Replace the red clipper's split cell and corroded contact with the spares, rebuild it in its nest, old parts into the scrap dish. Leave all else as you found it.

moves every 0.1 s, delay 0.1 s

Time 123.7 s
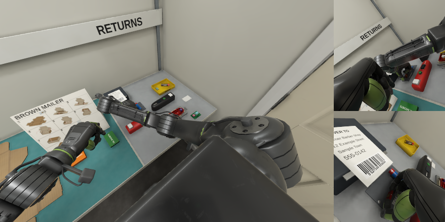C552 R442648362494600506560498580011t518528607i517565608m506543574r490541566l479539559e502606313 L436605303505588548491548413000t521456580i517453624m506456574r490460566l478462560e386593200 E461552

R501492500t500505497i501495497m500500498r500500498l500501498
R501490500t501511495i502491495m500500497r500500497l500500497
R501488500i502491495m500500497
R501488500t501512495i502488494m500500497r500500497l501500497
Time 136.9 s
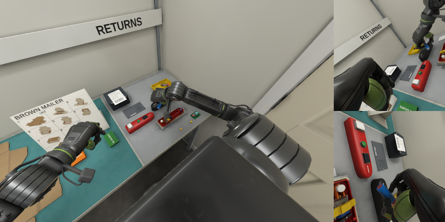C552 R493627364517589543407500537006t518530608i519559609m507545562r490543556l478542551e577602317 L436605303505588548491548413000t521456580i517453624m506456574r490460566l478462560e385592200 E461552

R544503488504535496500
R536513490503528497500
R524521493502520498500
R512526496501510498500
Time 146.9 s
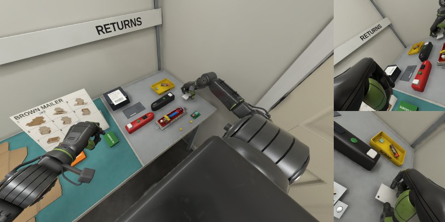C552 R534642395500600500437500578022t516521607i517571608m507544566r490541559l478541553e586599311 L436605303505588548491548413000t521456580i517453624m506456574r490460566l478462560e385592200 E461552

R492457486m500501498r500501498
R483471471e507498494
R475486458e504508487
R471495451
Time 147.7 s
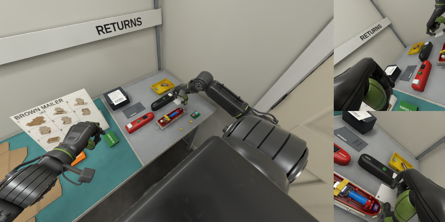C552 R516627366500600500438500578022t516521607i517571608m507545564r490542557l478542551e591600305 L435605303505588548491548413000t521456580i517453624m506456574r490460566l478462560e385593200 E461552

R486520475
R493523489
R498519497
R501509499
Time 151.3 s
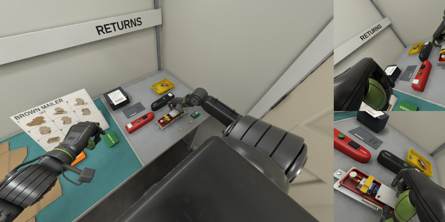C552 R511642357492599492436501577031t515515608i516578608m507544568r490541559l478540554e590607296 L436605303505588548491548413000t521456580i517453624m506456574r490460566l478462560e385593200 E461552

R502493499l501499504
R507483500m500500503r500499505l501499504
R519481500501500499500r500500502
R535488500503500498500r500500502
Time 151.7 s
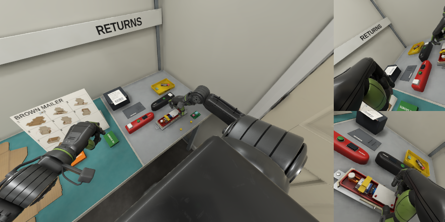C552 R513638358492599492436501577030t516515608i516579608m507543573r491540565l479539558e591605297 L436605303505588548491548413000t521456580i517453624m506456574r490460566l478462560e385593200 E461552

R548495501504500496500l500500501
R555498502504500495500
R552502502504500496500
R543510501503500497500
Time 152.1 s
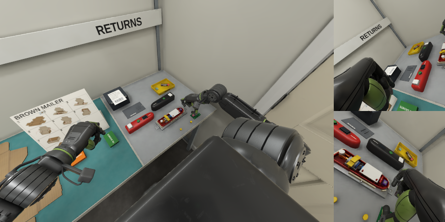C552 R534636359497600498436500577030t516515608i516579608m507543574r491540566l479539559e600599288 L435605303505588548491548413000t521456580i517453624m506456574r490460566l478462560e385593200 E461552

R528518500502500497500
R511522500
R501518500
R499509500
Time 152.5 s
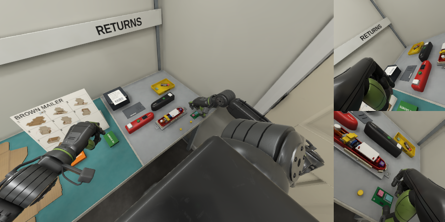C552 R544644359500600500436500577030t516516608i516579608m507543574r491540566l479539559e603598279 L435605303505588548491548413000t521456580i517453624m506456574r490460566l478462560e384593201 E461552

hold
hold
hold
R499505499500501500500
R499510499
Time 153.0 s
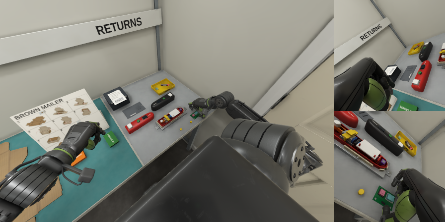C552 R544646360500600500436500577030t516515608i516579608m507543574r491540566l479539559e602599279 L435605303505588548491548413000t521456580i517453624m506456574r490460566l478462560e385593201 E461552

R499511499
R500507499
R500505499
R500503499
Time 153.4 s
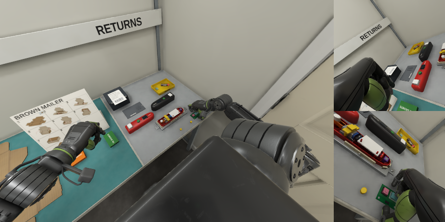C552 R544650359500600500437500577030t516516607i516579608m507543574r491540566l479539559e601600278 L435605303505588548491548413000t521456580i517453624m506456574r490460566l478462560e385593200 E461552

hold
R500503500
Rt500499500i500499500
hold
Rt501503500i501495500
Rt501505499
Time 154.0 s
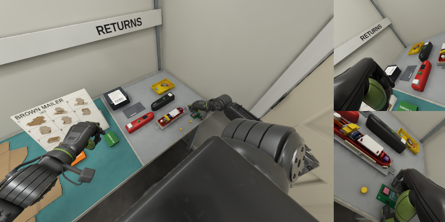C552 R544650360500600500437500577030t516516607i516578608m507543574r491540566l479539559e601601279 L436605304505588548491548413000t521456580i517453624m506456574r490460566l478462560e385593201 E461552

Ri501495500
Rt500505500i500495500
Rt500504500
Ri500495500
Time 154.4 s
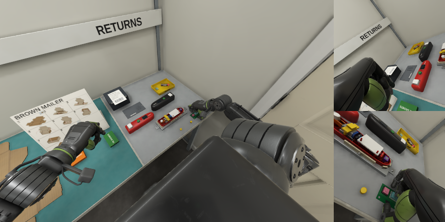C552 R544651360500600500437500577023t516520606i517573607m507543574r491540566l479539559e601601278 L436605303505588548491548413000t521456580i517453624m506456574r490460566l478462560e385593201 E461552

Ri501495500
Rt501502500i500498500
Rt500500499r499500499
Rt500503499i501495499m500500497r500500497l500501498
Rt500506499i501492498l501500497
R500500498m500500497r500500497l501500497
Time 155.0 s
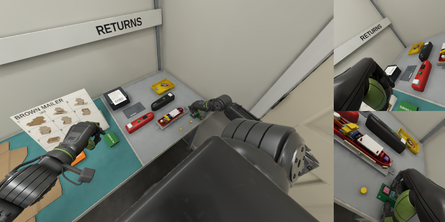C552 R544651360500600501437499577021t516521606i517572607m507543572r490540565l479539558e601601278 L435605303505588548491548413000t521456580i517453624m506456574r490460566l478462560e385593201 E461552

R500499498t500507498i501491498m500500497r500500497l501501497
R500498498t501508498m500500497l500500498
R500496499m500500497r500500497l500500498
R500493499m500500497r500500497l500500498
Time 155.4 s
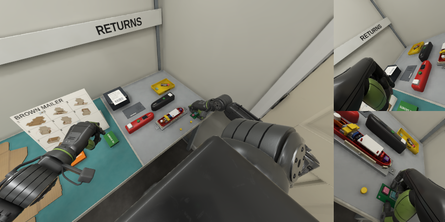C552 R544650359500600500437500577021t517521607i517571608m507543569r490540561l479540555e601601278 L435605303505588548491548413000t521456580i517453624m506456574r490460566l478462560e385593200 E461552

R500489499
R500481499m500500497r500501497l500501498
R497473499
R486472499
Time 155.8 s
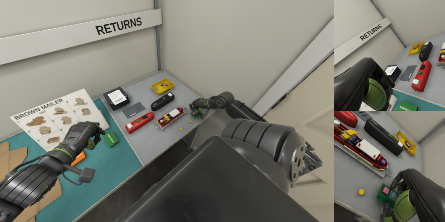C552 R544644359500600500437500577021t517521607i517571608m507543565r491541558l479540553e602599279 L435605303505588548491548413000t521456580i517453624m506456574r490460566l478462560e385593200 E461552

R473477498m500501498r499501499l500501499
R458486497
R449494496
R447498496m500501499r500501499l500501499e478514530
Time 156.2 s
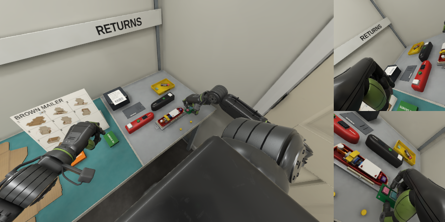C552 R530637359500600500437500578022t517521607i517571608m507544563r490542557l478541551e601599286 L435605303505588548491548413000t521456580i517453624m506456574r490460566l478462560e384593201 E461552

R452499496e475515527
R463500496500499501500e478513519
R475502497
R488502498
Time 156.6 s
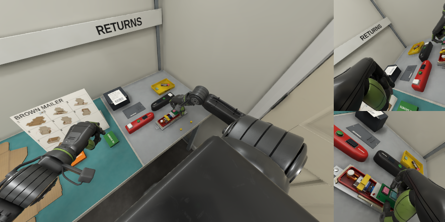C552 R513637357500600500436500577022t517521607i517571608m507545562r490542556l478542551e592604297 L436605303505588548491548413000t521456580i517453624m506456574r490460566l478462560e385593200 E461552

hold
hold
hold
hold
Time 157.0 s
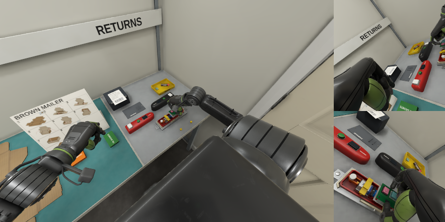C552 R511638357500600500436500577022t517521607i517571608m507545562r490542556l478542551e589606299 L436605303505588548491548413000t521456580i517453624m506456574r490460566l478462560e385593200 E461552

hold
R500500499
R501502499500500501500
R501503499
R501503499
R501502498
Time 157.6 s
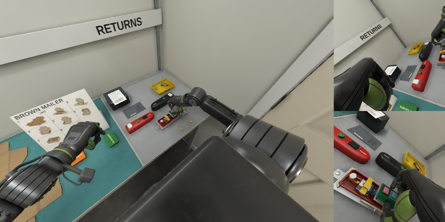C552 R511639357499600500436499577022t517521607i517571608m507545562r490542556l478542551e589606298 L436605303505588548491548413000t521456580i517453624m506456574r490460566l478462560e385593200 E461552

R500502498
R500501499
R500502500
R500502499
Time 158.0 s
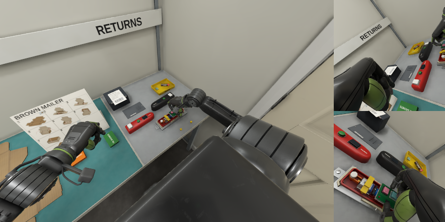C552 R511640357499600500436499577022t517521607i517571608m507545562r490542556l478542551e589607297 L436605303505588548491548413000t521456580i517453624m506456574r490460566l478462560e385593200 E461552

R500502499
R500502499t499508497r500501500
R500502499
R500501499
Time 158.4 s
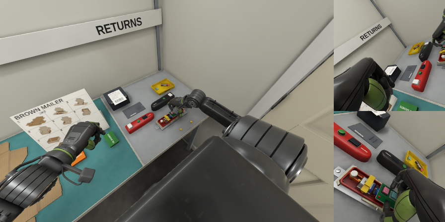C552 R511642357499600500436499577022t517521607i517571608m507545562r490542556l478542551e589607297 L436605303505588548491548413000t521456580i517453624m506456574r490460566l478462560e385593200 E461552

R500499499
hold
hold
hold
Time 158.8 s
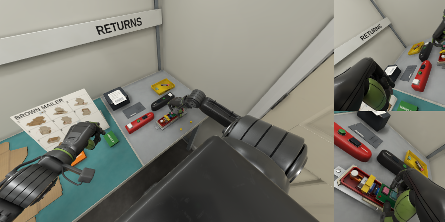C552 R511642357499600500436499577022t516521607i517571608m507545562r490543556l478542551e589607297 L436605303505588548491548413000t521456580i517453624m506456574r490460566l478462560e385593201 E461552

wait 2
Rt500505499i501494498
Rt500501500i500499500
Rt500498500i500502500
Rt499496500i500504500
Rt499495500i499506500
Rm500499504r500498503l500498503
Rt500499500m500498507r500497504
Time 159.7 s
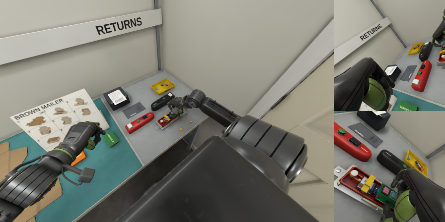C552 R511642357499600500436499577028t516517607i516576608m507545562r490543556l478542551e589607296 L436605303505588548491548413000t521456580i517453624m506456574r490460566l478462560e385593200 E461552

Rm500499508r500498507l501498506
R500494499m500499507l500500504
R500484497m500500505r500500504l501500502
R501479495500494500500r500500502l500500502
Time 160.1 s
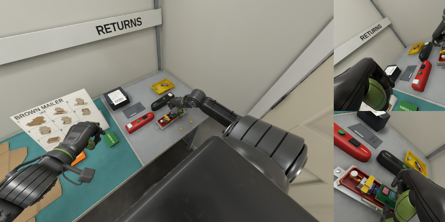C552 R511640357499600500436499577029t516517607i516577608m507543572r490541563l478540556e589607297 L436605303505588548491548413000t521456580i517453624m506456574r490460566l478462560e385593200 E461552

R503485490500482500500r500500502
R505493486500472500500m500500501r500500502
R506498483500467500500l500500501
R506499482501466501500
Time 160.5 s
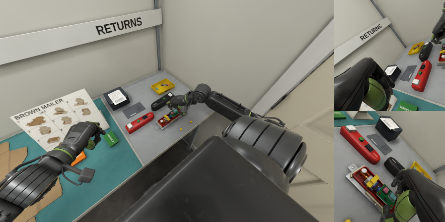C552 R512635353499600500416500555029t516517607i516577608m507543574r490540565l478540558e595599300 L436605303505588548491548413000t521456580i517453624m506456574r490460566l478462560e385593200 E461552

R505499482501466501500l501500501e510481506
R505498482500465501500e505486508
R505498482500465500500
R505499482500465500500l500499501
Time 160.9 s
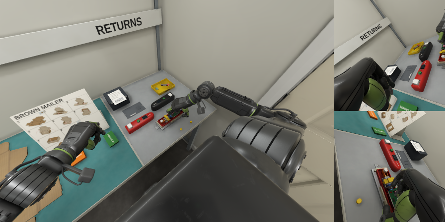C552 R515635346499600500400499507029t516517607i516577608m507543574r490540566l479540559e600590302 L435605303505588548491548413000t521456580i517453624m506456574r490460566l478462560e385593200 E461552

R505499481500465500500
R505499481500465501500
R505499482501466501500
R505503483501469500500
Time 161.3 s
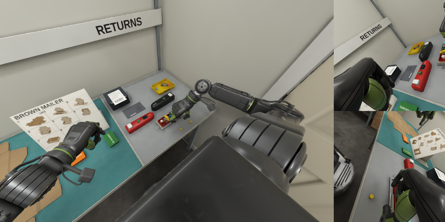C552 R517635338499600499410499456029t516517607i516577608m507543574r490540566l479539560e599586308 L435605303505588548491548413000t521456580i517453624m506456574r490460566l478462560e385593200 E461552

R504512486500476500500
R502520491500484500500
R501523495500492500500
R500519498
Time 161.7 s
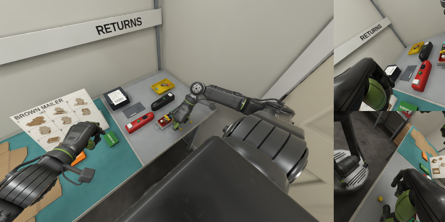C552 R518642333499600499428499430029t516517607i516577608m507543574r490540566l479539560e595587312 L436605303505588548491548413000t521456580i517453624m506456574r490460566l478462560e385593200 E461552

R500510499
hold
hold
R500502498t501503500i501496500
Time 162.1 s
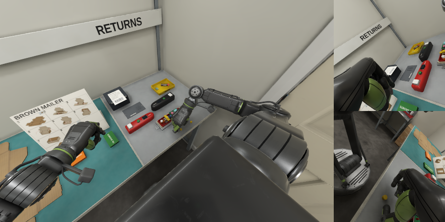C552 R519646333499600499429499430029t516517607i516577608m507543574r490540566l479539560e594590311 L436605303505588548491548413000t521456580i517453624m506456574r490460566l478462560e385593200 E461552

R500506498t501509500i501493500
R501508498t501504499i501497499m500500499r500500499l500500499
R500507499t500503499i500496499m499500500r499500500l501500500
R500506499t501506500i501495500r499500500
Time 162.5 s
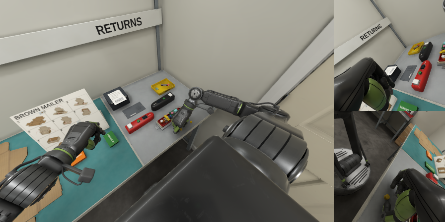C552 R519649333499600499429499430020t517522606i517572607m506543574r490540566l479539559e594592310 L436605303505588548491548413000t521456580i517453624m506456574r490460566l478462560e385593200 E461552

R500504499t501506500i500495500m500500501r500500501
R500502499t500502500i500495500
Rt500501500
hold
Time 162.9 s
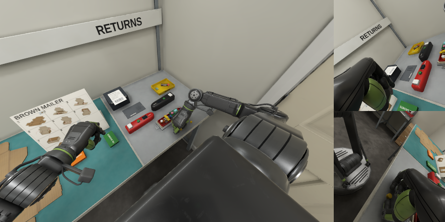C552 R519651333499600499429499430013t517527606i517567608m506543574r490540566l479539560e593592310 L436605303505588548491548413000t521456580i517453624m506456574r490460566l478462560e385593200 E461552

R500499499t500498500i500499500
Rt500502499i501496499m500500498r500500498l500501499
Rt500505498i501493498m500500497r500500497l500500497
Rm500500497r500500497l501500497
Rt500501500i500498500m500500497r500500497l501500497
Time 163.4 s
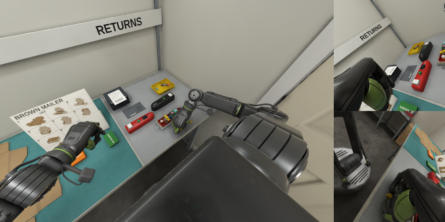C552 R519651333499600499429499430007t517530605i518561606m506543572r490540564l479539558e593592310 L436605303505588548491548413000t521456580i517453624m506456574r490460566l478462560e385593200 E461552

Rt500501502i500498502m500501503r500500502l500500502
Rt500502502i500497502
Rt500504501i500496501
Rt500505500i500495500
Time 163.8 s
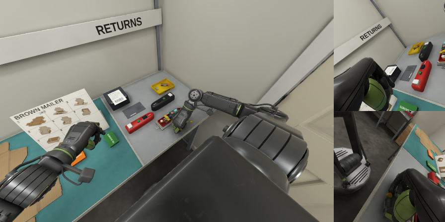C552 R519651333499600499429499430004t517532607i518558608m507544574r490540565l479539559e593592310 L436605303505588548491548413000t521456580i517453624m506456574r490460566l478462560e385593200 E461552

Rt500501499i500499499
Rt501502498i501497498m500500498r500500499l500500499
Rt501502498m500500497r500500497l500500497
R500498499
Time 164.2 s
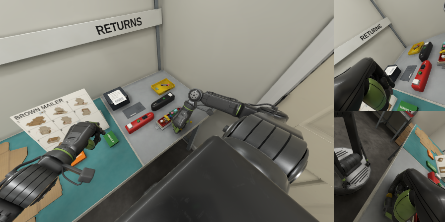C552 R519651333499600499429499430002t517533606i519557608m507544573r490540565l479539559e593592310 L436605303505588548491548413000t521456580i517453624m506456574r490460566l478462560e385593200 E461552

R500496499m500500497r500500497
R500494499m500500497r500501498l501501498
R500493499m500500497r500501498
R500495498
